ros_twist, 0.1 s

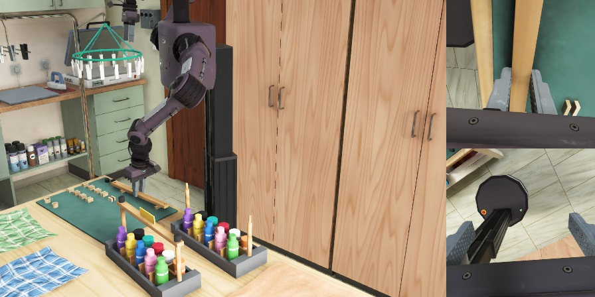R 223 -283 565, 12 6 -99, 2 -100 -6, 110. L 326 242 35, 8 -16 -98, 89 45 0, 20. Base. Camera 636 1920 827, -35 -87 -34, -93 37 0

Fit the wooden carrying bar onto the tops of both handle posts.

right_twist: {linear: {x: 0.000, y: 0.000, z: 0.000}, angular: {x: 0.00, y: 0.00, z: 0.00}}
right_gripper: {position: 0.110}
left_twist: {linear: {x: -0.003, y: 0.001, z: 0.063}, angular: {x: 0.00, y: 0.00, z: 0.00}}
left_gripper: {position: 0.011}
cmd_vel: {linear: {x: 0.000, y: 0.000}, angular: {z: 0.00}}
